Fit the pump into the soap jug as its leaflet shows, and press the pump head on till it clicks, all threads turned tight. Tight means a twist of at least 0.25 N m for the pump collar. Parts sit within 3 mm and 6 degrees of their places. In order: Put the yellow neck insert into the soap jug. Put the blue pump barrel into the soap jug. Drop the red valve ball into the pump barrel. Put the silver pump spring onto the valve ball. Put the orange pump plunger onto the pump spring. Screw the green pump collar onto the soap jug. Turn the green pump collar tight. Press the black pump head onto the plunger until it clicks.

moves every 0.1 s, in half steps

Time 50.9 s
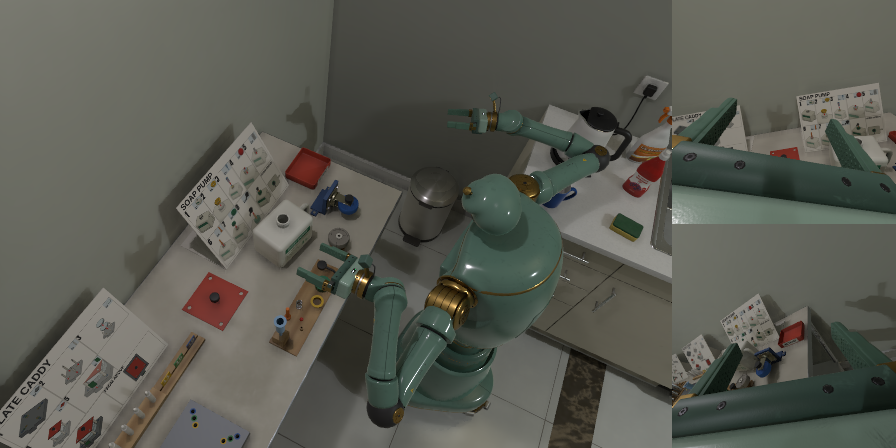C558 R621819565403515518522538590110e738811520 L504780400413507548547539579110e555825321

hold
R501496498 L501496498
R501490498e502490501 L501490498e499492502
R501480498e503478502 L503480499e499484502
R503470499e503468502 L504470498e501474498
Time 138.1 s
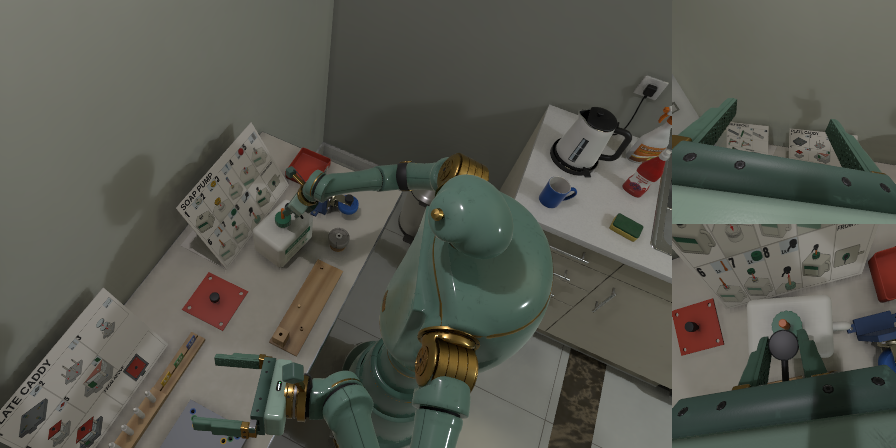C558 R487836475458588523548500588032e576804487 L464710301401507509511539591110e549749247

hold
hold
R491500506500502500500
R480500513
R474500514
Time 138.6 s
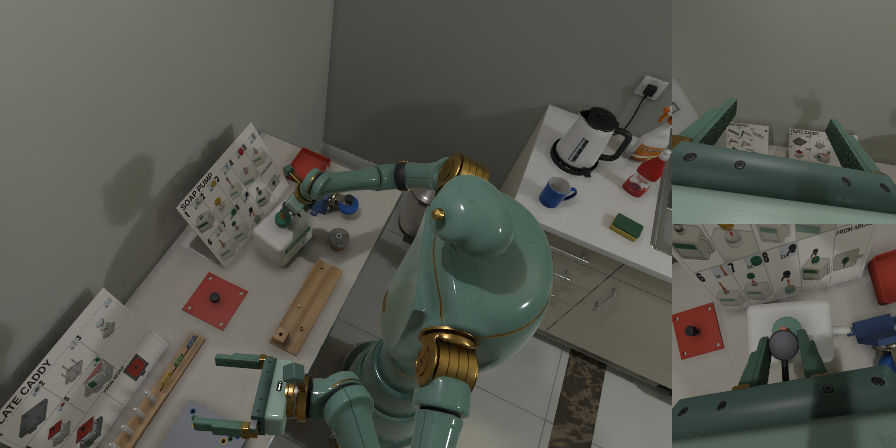C558 R484836477458588523549500587032e575803487 L464710301401507509511539591110e549749247

R475502512
R482504510
R491506506
R497508501
R500510500
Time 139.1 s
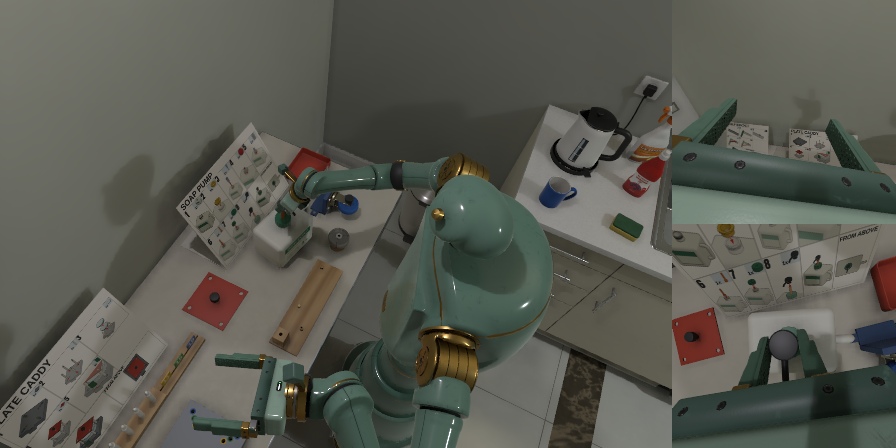C558 R481838478458588523548500588032e572802486 L464710301401507509511539591110e549749247

R500510500
R502510501
hold
hold
hold
hold
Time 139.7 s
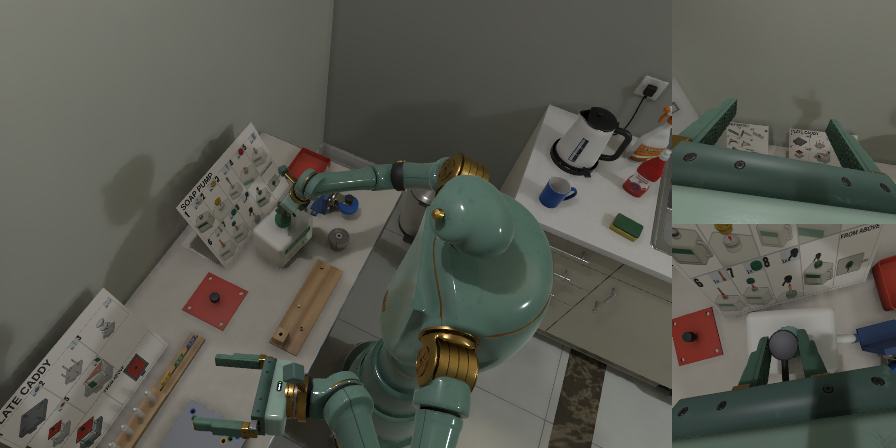C558 R481840478458588523548500588032e572803486 L464710301401507509511539591110e549749247

R500508500
R500516500
R502522501
R501524503
R498528503
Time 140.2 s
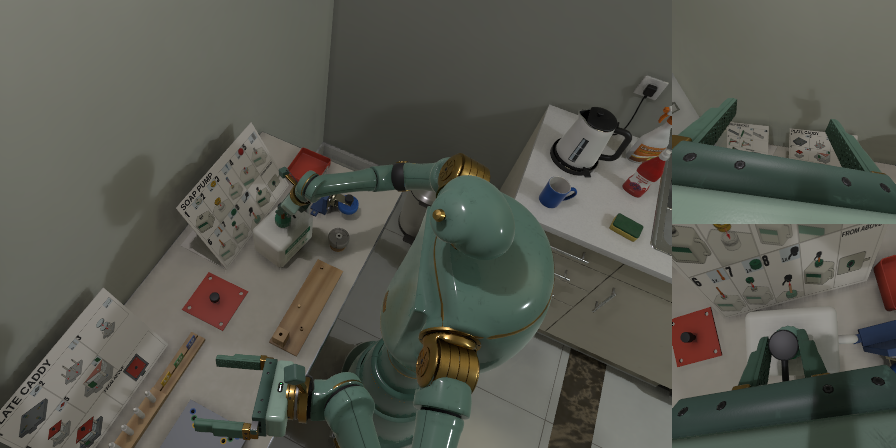C558 R481842478457587524548500588032e573803486 L464710301401507509511539591110e549749247

R498526503
R501524503
hold
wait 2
R502510501e500506493
R503496499
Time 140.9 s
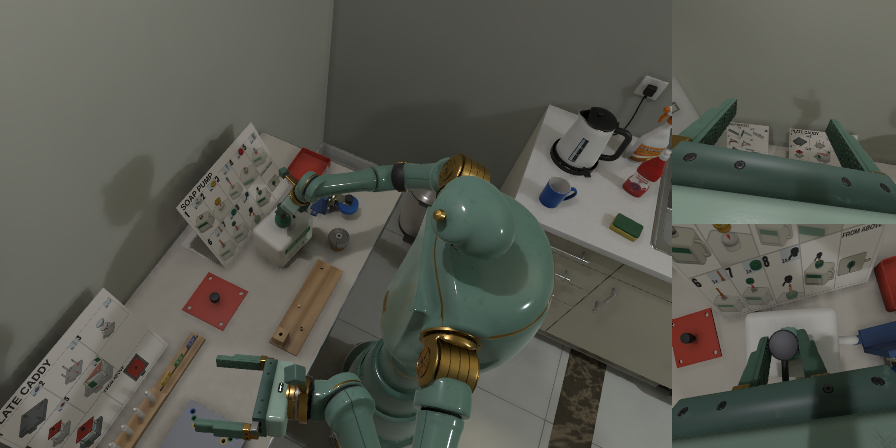C558 R481842478457587524548500588032e573803486 L464710301401507509511539591110e549749247

R502488501
R502484501
R503486499
hold
hold
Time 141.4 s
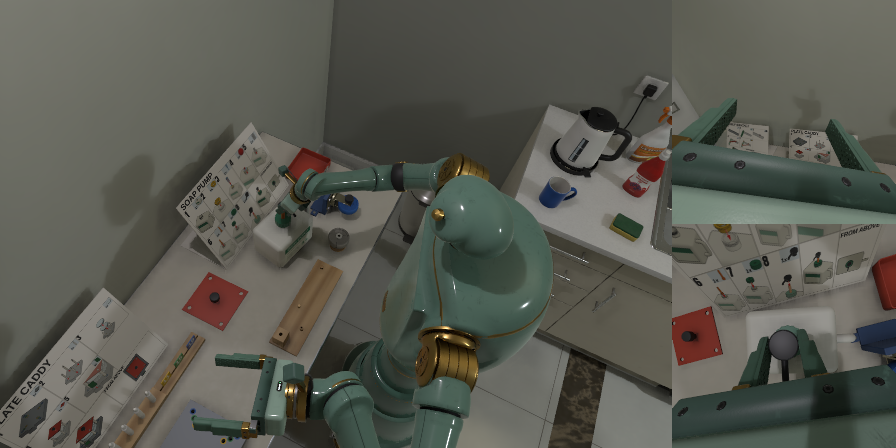C558 R481840478458588523548500588032e573803486 L464710301401507509511539591110e549749247

hold
R500504500
R500512500
R502514501
R502512501
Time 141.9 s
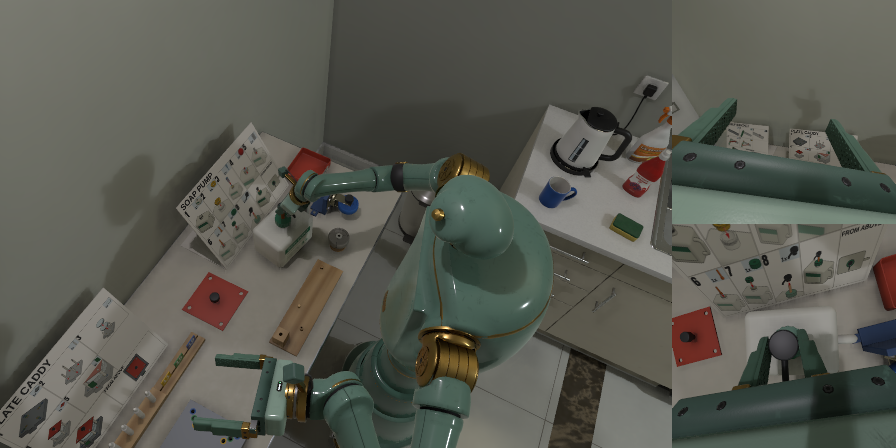C558 R481842478458588523548500588032e573803486 L464710301401507509511539591110e549749247

hold
hold
hold
R500506500500500500516
hold
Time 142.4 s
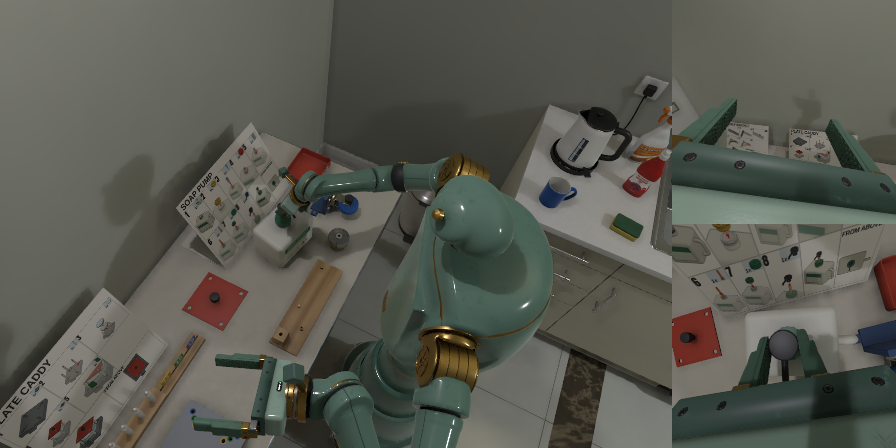C558 R481842478457587523548500588046e573803486 L464710301401507509511539591110e549749247

hold
hold
R503494499
R504470498
R509446497498498499512
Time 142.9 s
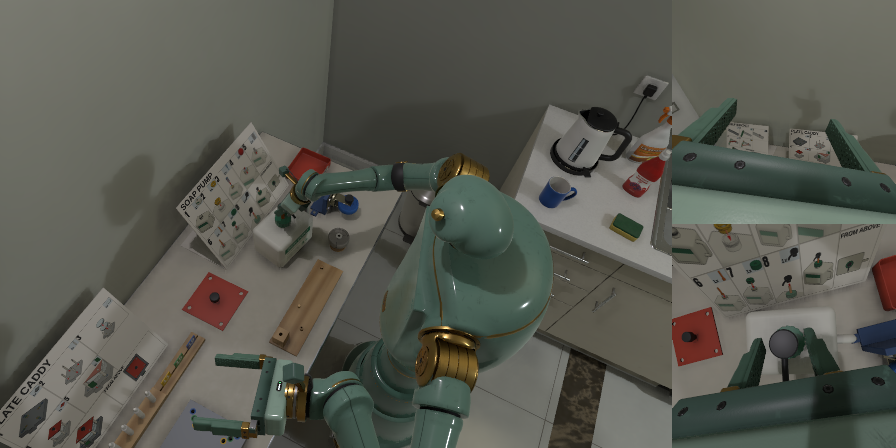C558 R482839478457587523548500588060e573803486 L464710301401507509511539591110e549749247

R525432490498494499500
R544430483500488500521e523490520
R565444478501482498500e542490527
R574458474501478498509e553488532
R562474478498480499500
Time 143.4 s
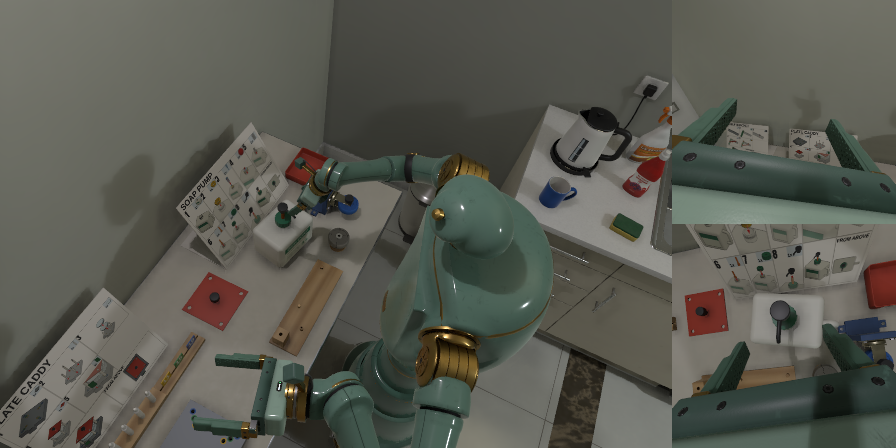C558 R496824473454587517535500594090e581800493 L464710301401507509511539591110e549749247

R544484483498486499500
R523492491
hold
hold
hold
